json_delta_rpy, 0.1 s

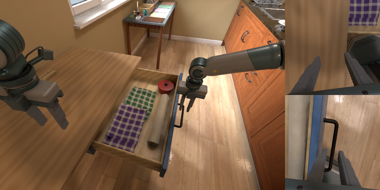R 558 -279 812, 0 0 -100, -39 -92 0, 28. L 389 249 1019, 3 8 -100, -22 -97 -9, 60. Base. Head -6 46. Camera 135 -8 1379, 69 -7 -72, -10 -100 0

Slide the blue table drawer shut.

{"right": {"position": {"x": 0.1, "y": -0.3, "z": -7.0}}}
